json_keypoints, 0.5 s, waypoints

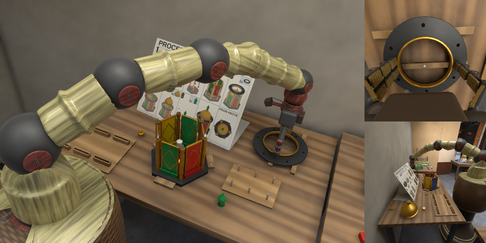R 776 -329 21, 0 0 -100, -99 -17 0, 132. Base. Camera -234 -559 929, 64 42 -65, 58 -81 4
{"arm": {"points": [776.8, -329.1, 141.3, 851.2, -316.0, 21.0, 701.6, -341.8, 21.5]}, "base": [0.0, 0.0, 0.000]}

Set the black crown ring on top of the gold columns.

{"arm": {"points": [776.5, -329.2, 142.1, 839.9, -317.8, 21.8, 711.9, -339.8, 22.4]}, "base": [0.0, 0.1, 0.000]}
